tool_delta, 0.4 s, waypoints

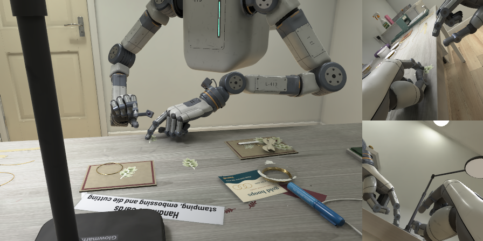R -131 264 796, 34 21 -92, 8 -98 -19, 7, tips 15 30 124, 16 62 126, 6 43 75, -10 41 66, -21 39 60. L -31 310 731, -33 94 -10, 88 34 33, 0, tips 33 -78 95, 29 -108 122, 6 -41 64, -10 -38 59, -22 -37 55. Camera 296, -1 32 95, 100 2 0

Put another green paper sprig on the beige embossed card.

R503469499477501500501t500500500i500501500m500500500r500500500l500500500 L541495507498493482500t500500500i501508502m500500500r500500500l500500501
